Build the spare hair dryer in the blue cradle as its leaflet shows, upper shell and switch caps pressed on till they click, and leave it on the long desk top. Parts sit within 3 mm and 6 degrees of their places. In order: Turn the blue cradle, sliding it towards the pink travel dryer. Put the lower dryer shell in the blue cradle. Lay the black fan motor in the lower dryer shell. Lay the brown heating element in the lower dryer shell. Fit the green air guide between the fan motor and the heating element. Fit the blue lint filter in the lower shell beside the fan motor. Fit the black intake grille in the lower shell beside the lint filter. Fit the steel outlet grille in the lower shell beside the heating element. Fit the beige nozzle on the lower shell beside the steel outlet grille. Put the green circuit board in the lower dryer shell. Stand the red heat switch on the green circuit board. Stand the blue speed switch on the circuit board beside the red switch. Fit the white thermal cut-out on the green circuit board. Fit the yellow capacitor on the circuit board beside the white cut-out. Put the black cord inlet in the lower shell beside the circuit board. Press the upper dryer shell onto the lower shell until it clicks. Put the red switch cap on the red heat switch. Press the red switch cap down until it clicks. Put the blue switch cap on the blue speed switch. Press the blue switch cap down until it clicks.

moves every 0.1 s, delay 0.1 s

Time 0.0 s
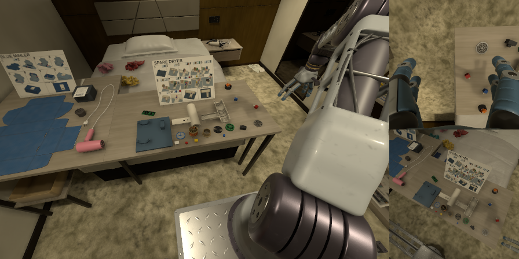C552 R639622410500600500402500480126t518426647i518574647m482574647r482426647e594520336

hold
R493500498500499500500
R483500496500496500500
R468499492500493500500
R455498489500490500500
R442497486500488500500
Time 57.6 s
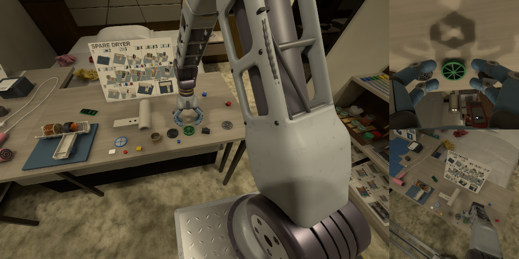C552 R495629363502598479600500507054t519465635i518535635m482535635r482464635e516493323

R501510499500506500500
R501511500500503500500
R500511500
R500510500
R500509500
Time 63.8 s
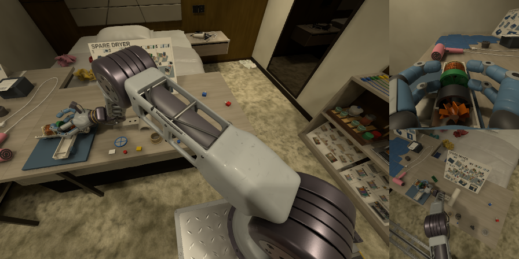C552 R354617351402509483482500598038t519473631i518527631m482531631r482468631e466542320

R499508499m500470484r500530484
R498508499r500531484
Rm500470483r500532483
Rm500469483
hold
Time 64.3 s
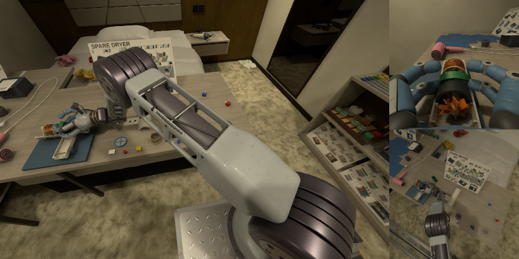C552 R354618351402509483482500598038t519473631i518527631m482531631r482468631e466543320

hold
R492501498
R489497498
R489498498r500533483
hold
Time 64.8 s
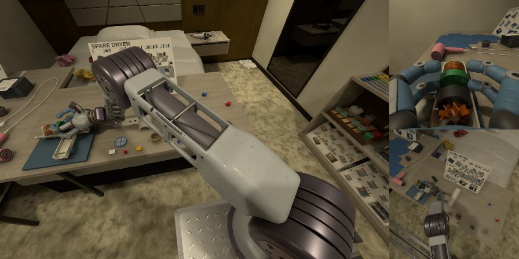C552 R352617351402510482482500598038t519473631i518527631m482531631r482468631e465543320

R497502499
R499504500
R500504500499500500500
R500505500m500469483
hold
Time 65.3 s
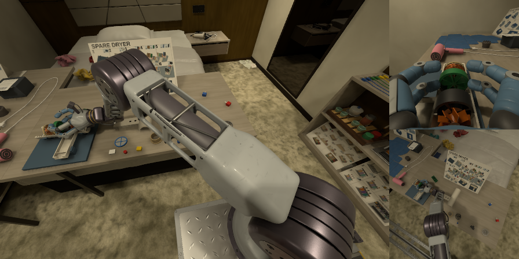C552 R352617351402509482482501598038t519473631i518527631m482531631r482468631e465543320

hold
R500504500
R500503500
R500501500
R500500500
R500499500
R500498500
hold
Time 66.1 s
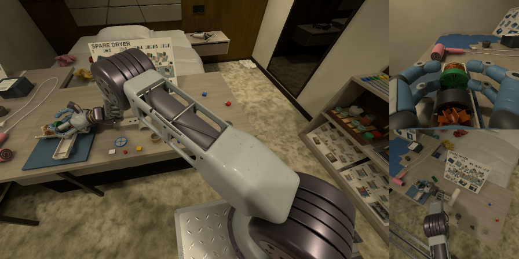C552 R352617351402510482482501598038t519473631i518527631m482531631r482468631e465543319

hold
R500499500
hold
hold
hold
R504497501502500495500
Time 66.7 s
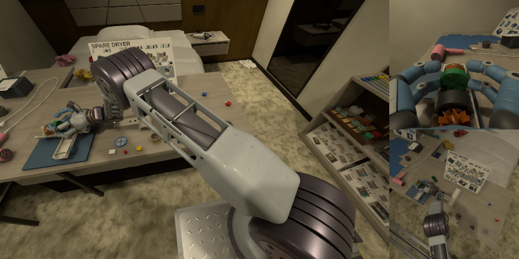C552 R352616350402510482482501598038t519473631i518527631m482531631r482468631e465543319

R507495501503500490500
R505495501502499492500
R502502500
R500504500
R500503500
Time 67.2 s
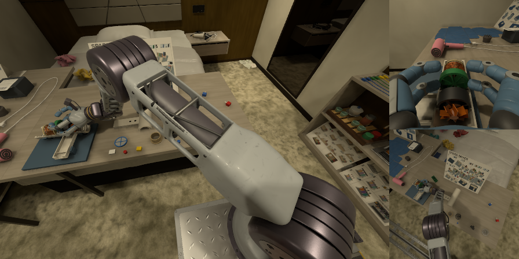C552 R354616351404519482482500598038t519473631i518527631m482531631r482468631e467537319

R500504500
R500504500
R500504500
R500504500
R500504500
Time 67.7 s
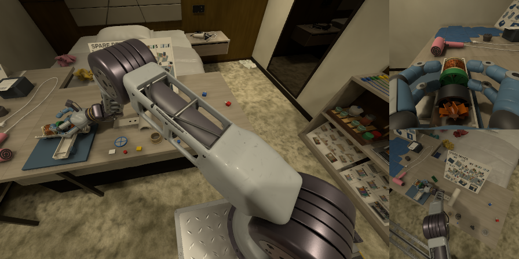C552 R354618351404519482482500598038t519473631i518527631m482531631r482468631e466539319

R500505500
R500504500
R500504500
hold
hold
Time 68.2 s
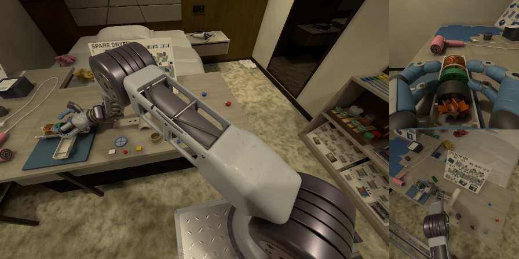C552 R354620351404519482482500598038t519473631i518527631m482531631r482468631e466540320

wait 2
Rt500496500i500504500m500500499r500502499
Rt500493502i500507502m500503502r500498501
Rt500490507i500510507m500508507r500494507
Rt500490511i500511512m500509512r500490512
Rt500490513i500508512m500516516r500484516
Rt500490509i500510509m500512510r500484512
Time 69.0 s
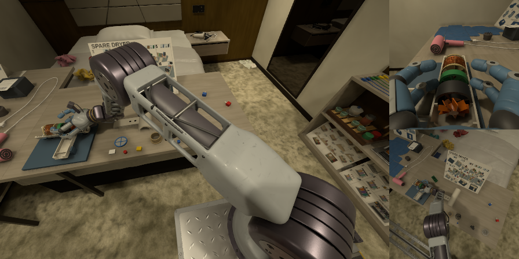C552 R354620351404519482482500598062t519462640i518539640m482540640r482461640e466540320

Rt500490505i500511505m500510504r500484507
Rt500490501i500512502m500507499r500485501
Rt500489499i500512500m500509499r500485498
Rt500487499i500512500m500511499r500484496
Rt500488500i500512500m500511500r500483496
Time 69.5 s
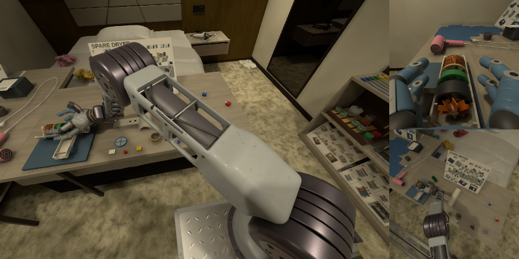C552 R354620351404519482482500598090t519447647i518553647m482554647r482440649e466540320

Rt500487500i500512500m500512500r500483495
Rt500488500i500511500m500511500r500485495
Rt500494501i500509500m500509500r500488495
Rt500495500r500493497
Rr500497499
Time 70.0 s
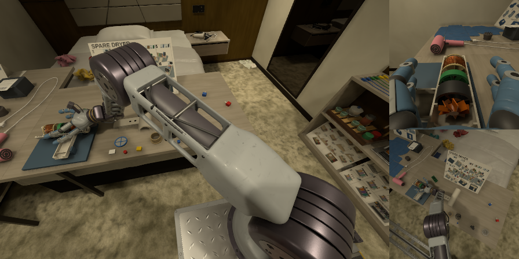C552 R354620351404519482482500598126t519428647i518572646m482572646r482418644e466540320

Rr500500501
R500495500t500505500i500496500m500496500r500510504
R501485500t500509500i500493500m500493500r500516504
R503472500498499498500t500512500i500490500m500490500r500518503
R508461500495496495500t500509500i500490500m500490500r500513500
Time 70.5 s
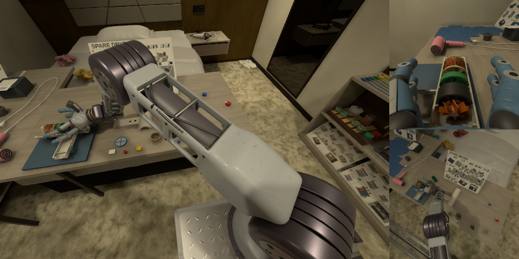C552 R354616351404519482482501598120t519433647i518568647m482568647r482428647e467535319

R512458500492494491500t500507500i500489500m500489500r500510500
R517466499489492487500t500505500i500489500m500489500r500509500
R520479499488492484500t500504500i500489500m500489500r500510500
R522493499488492481500t500505500i500489500m500489500r500511500
R523501499488493479500t500506500i500489498m500489498r500511500
